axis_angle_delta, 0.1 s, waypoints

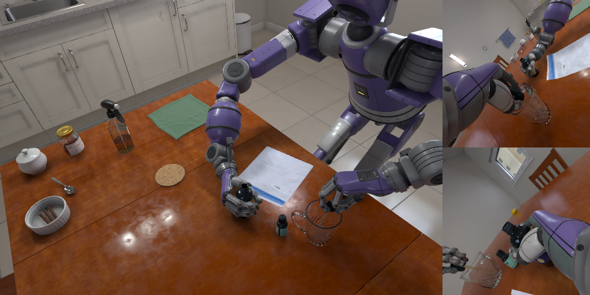R 609 123 824, -34 94 -10, 94 35 4, 0, tips 18 36 120, 22 54 123, 3 46 122, -12 54 120. L 496 277 883, 35 -11 -93, -64 69 -33, 16, tips 15 -35 124, 23 -68 125, 6 -63 126, -10 -43 56. Camera 910 519 1487, -36 -65 -67, -83 55 -9

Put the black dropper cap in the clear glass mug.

right position: 0.0 0.0 0.1; rotation: -0.48 0.69 0.54 0.4; thumb: 0.3 3.4 -1.6; index: -0.3 -2.1 -0.9; middle: 0.1 -0.6 -0.3; ring: 0.1 0.0 -0.1
left position: 0.2 -0.2 -0.6; rotation: -0.66 -0.12 0.74 0.8; gripper: 0.0; thumb: 0.1 -1.0 -0.3; index: -0.1 0.6 -0.1; middle: 0.0 0.4 -0.1; ring: 0.0 0.1 0.1
